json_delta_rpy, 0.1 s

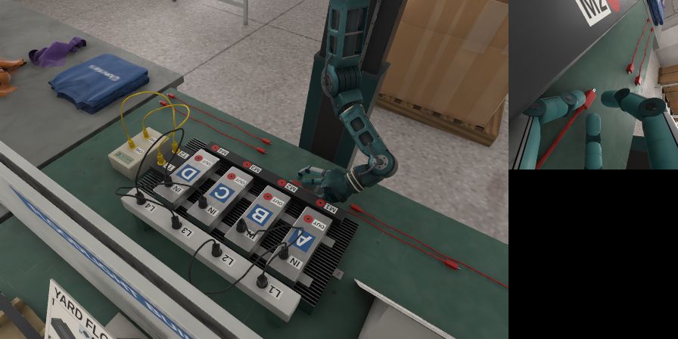R 294 68 31, -4 -85 -52, -88 -21 43, 23, tips 0 -20 153, 17 10 152, -17 10 152. Base. Camera 902 279 769, -57 -36 -74, -56 83 3

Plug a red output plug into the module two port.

{"arm": {"position": {"x": -0.1, "y": -3.8, "z": -6.1}}}
